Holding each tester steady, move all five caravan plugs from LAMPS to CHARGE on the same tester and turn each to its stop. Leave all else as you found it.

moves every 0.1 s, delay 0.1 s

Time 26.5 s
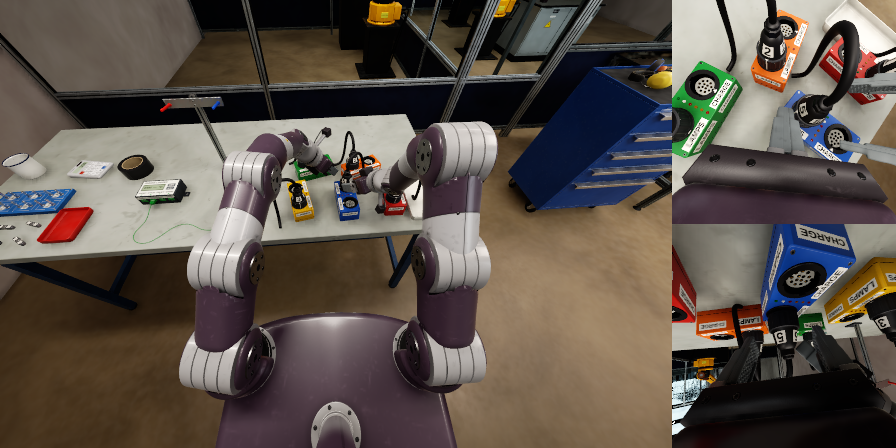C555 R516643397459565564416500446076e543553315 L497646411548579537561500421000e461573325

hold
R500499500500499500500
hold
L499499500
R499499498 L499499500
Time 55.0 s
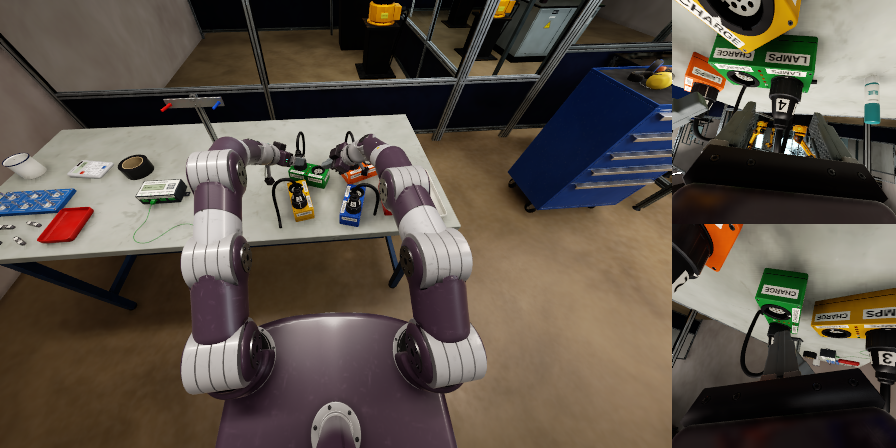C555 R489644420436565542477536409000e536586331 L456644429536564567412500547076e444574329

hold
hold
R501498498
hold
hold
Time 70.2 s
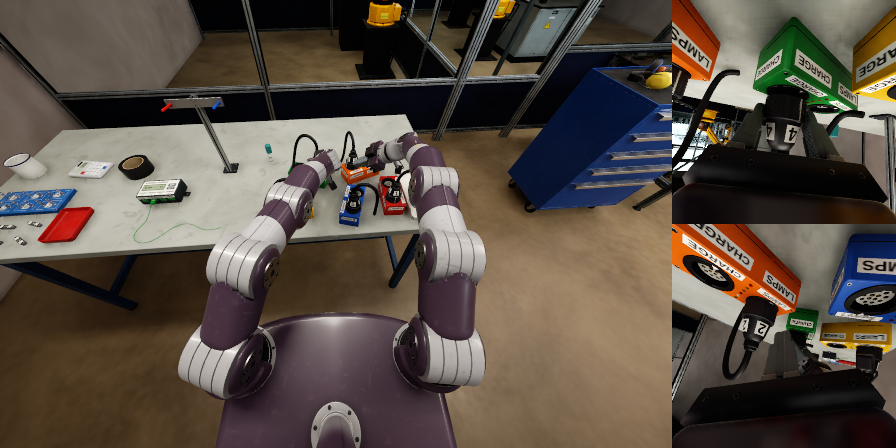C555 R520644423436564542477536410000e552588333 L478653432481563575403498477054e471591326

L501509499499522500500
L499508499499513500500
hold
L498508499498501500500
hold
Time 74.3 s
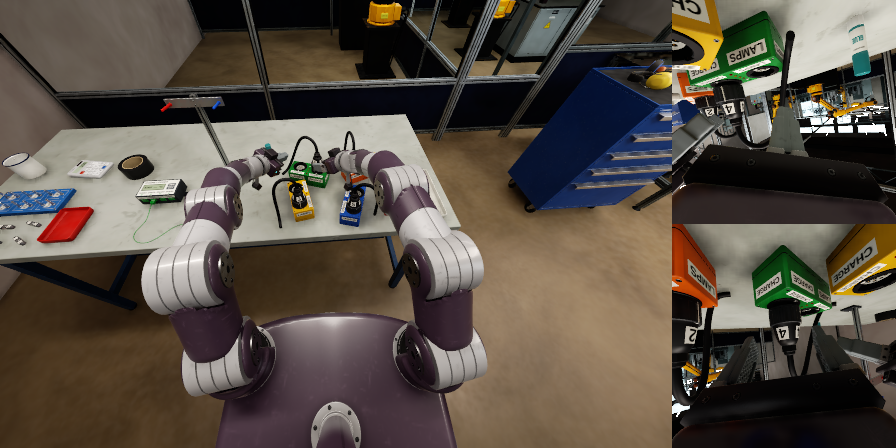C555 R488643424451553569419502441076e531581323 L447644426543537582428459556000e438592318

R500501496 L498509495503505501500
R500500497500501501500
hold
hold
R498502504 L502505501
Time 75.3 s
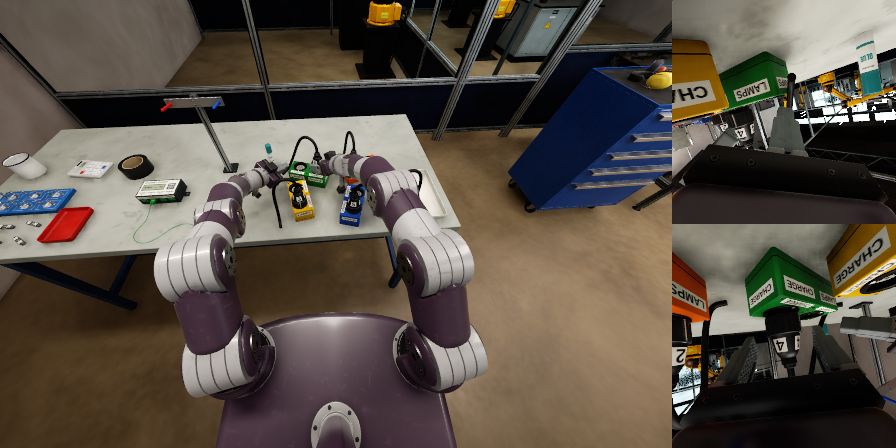C555 R484647429453553571417499445076e527587328 L448655428547535581432456558000e437603322

R494505507501500501500 L502512501
R496503505 L501515500
L501516498
hold
hold
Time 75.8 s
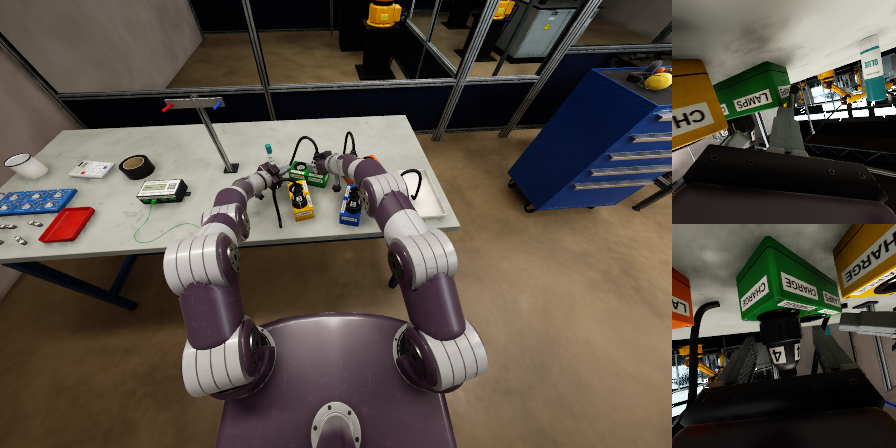C555 R481649433452552571417499445076e526592332 L448657431548531582431454557000e436607325

R500501502500500500460
R500500501500500500460
R500500501500500500460
R500500500500500500490
R500500500500500500490
R500500500500500500490
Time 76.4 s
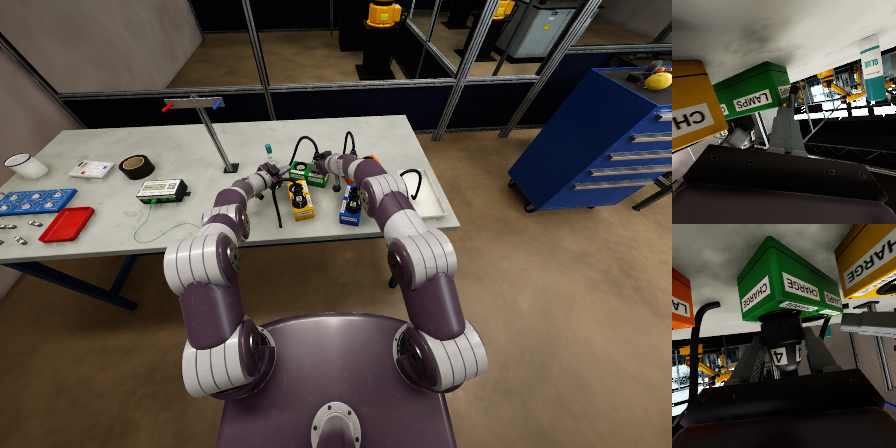C555 R481650434453552571416499445054e526592332 L448657431548530582431455557000e436607324

hold
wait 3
R500497501500507500500
R501495502500514500500
R501495502500519500500
R502495502500522500500
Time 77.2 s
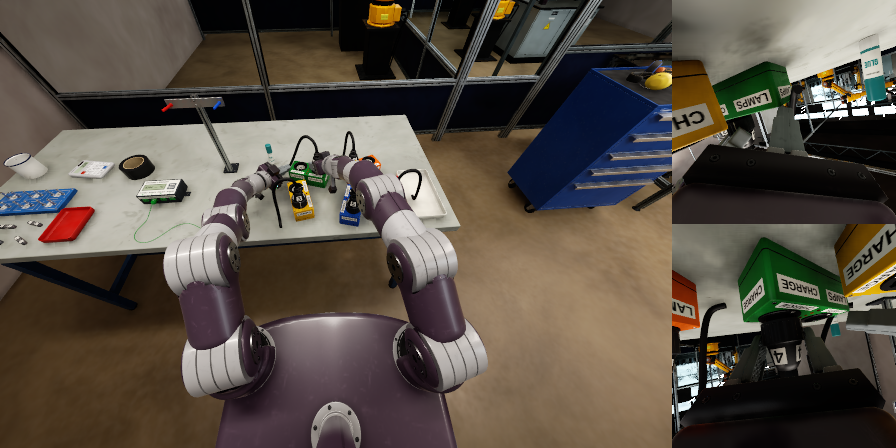C555 R482649433466552578408500461054e522591329 L448656431548530582431455557000e436607324

R503496502500521501500
R503496502500517502500
R503496502500510502500
R503496502500504502512
hold
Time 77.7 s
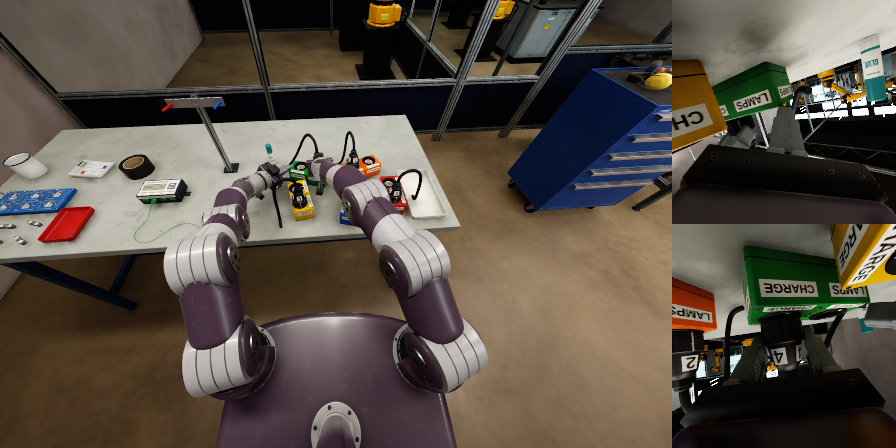C555 R482649434486553584401500484059e516592327 L448657431548530582431455557000e437607324

hold
hold
R499503501500499500500
R498503500500489500500
R497504500500478500500
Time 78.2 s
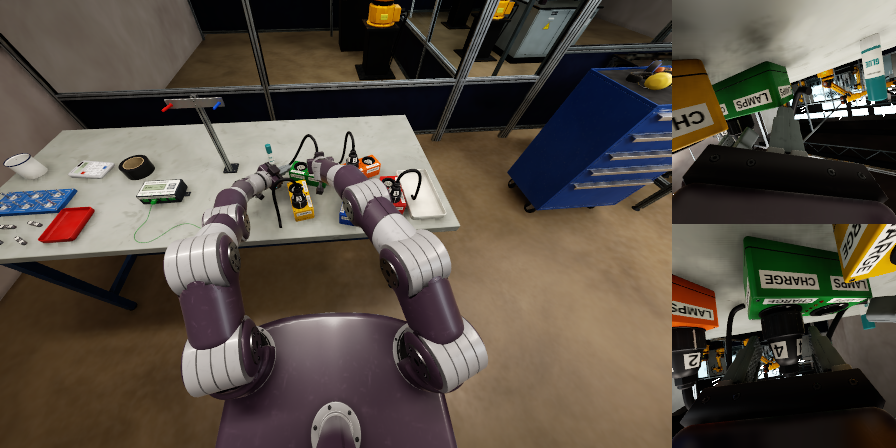C555 R482649434481552583402499478066e518592328 L448657431548530582431455557000e436608324

R498504500500473500500e522500510
R498505499500474501460
R499504498499483501460
R499503499499493500460
R499503499499498500490
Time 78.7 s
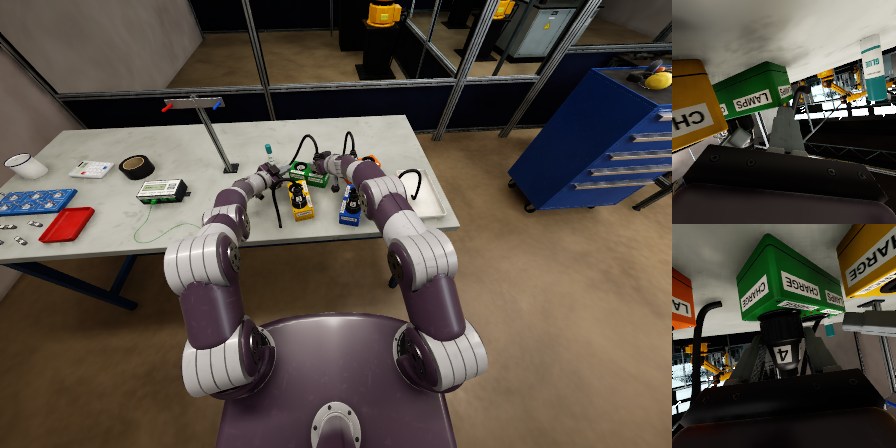C555 R481650434454551572415499447054e525593332 L448657431548530582431455557000e436608324

R500503499499501500490
R500503500499507500490
R501503500499513500500
R501504500499518500500
R502504500499520500500
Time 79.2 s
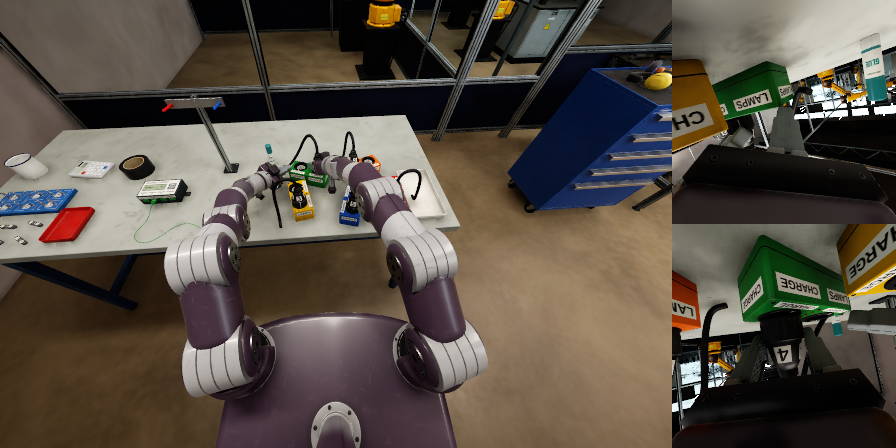C555 R482650434467551579407499462054e522593329 L448657431548530582431455557000e436608325

R502504501499519500500
R502503501499516500500
R501503501499510500500
R501503500499504500512
hold
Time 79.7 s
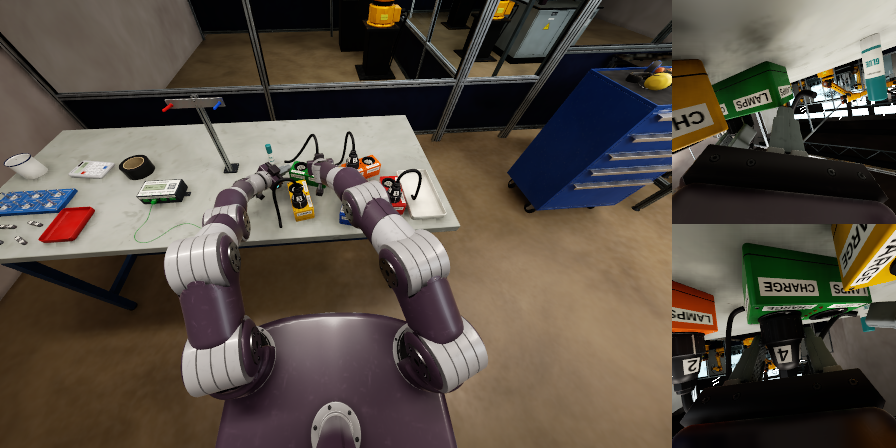C555 R482651434486552584401499485066e516594328 L448657431548530582431455557000e436608324

R500501501499498500500
R499500501500489500500
R498500500500478500500
R498500500500473501500
R498501499500474501460
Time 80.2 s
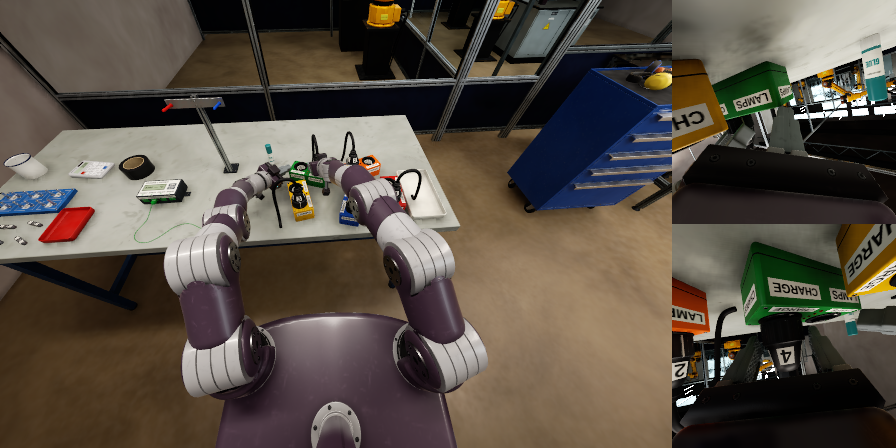C555 R481650434465552578409499460066e522593330 L448657431548530582431455557000e436608324

R499501499500483500460
R499500499500493500460
R499500500500499500490
R500501500500501500490
R500501500500508500490
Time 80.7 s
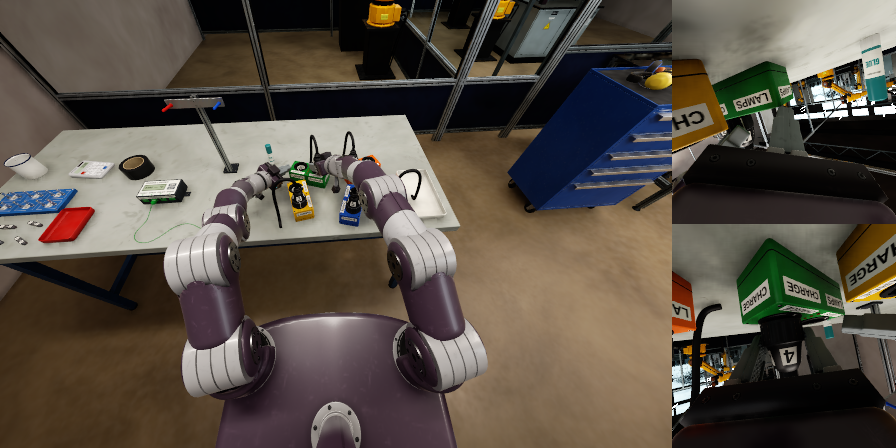C555 R481651434454552572415499447054e525593332 L448657431548530582431455557000e436608324

R501501501499516500500
R501501501499522500500
R502501502500525500500
R502501502500527500500
R503500502500527500500
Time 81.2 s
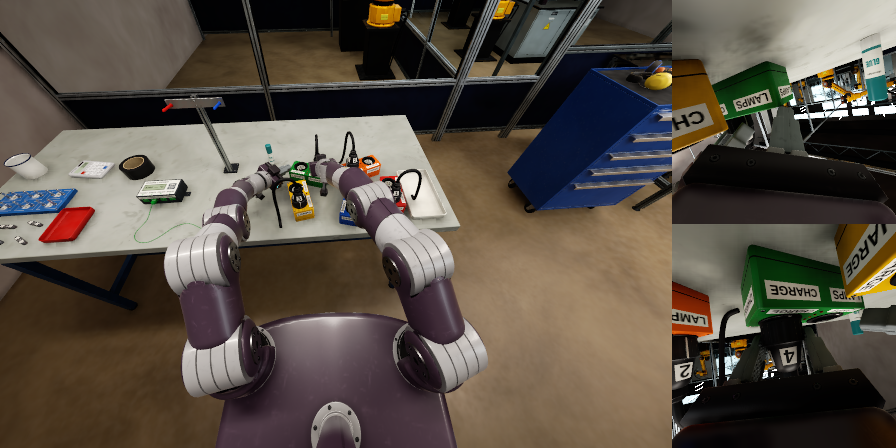C555 R482651434485552584401498484054e516595327 L448657431548530582431455557000e436608325

R503500502500525500500
R504499502500522500500
R503499502500514500500
hold
hold
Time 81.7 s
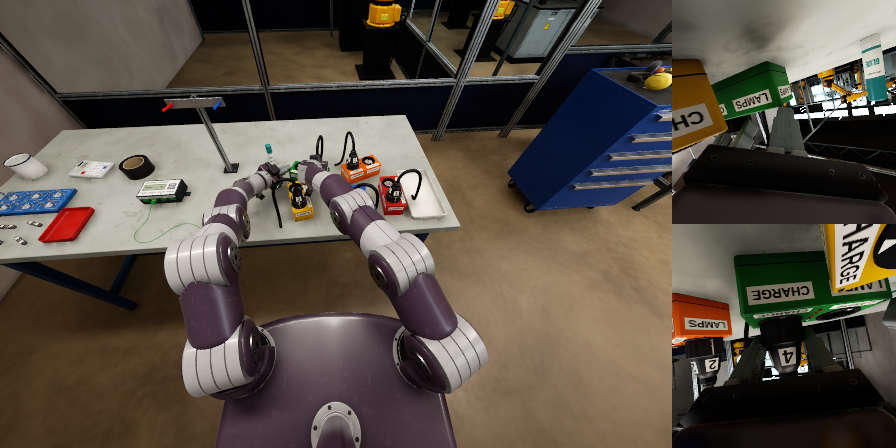C555 R482652434508553584400499510054e509600328 L448657431548530582431455557000e436608324

L500508497
L499499495
L496491490
L494484486
R500499499500496500500 L494482487
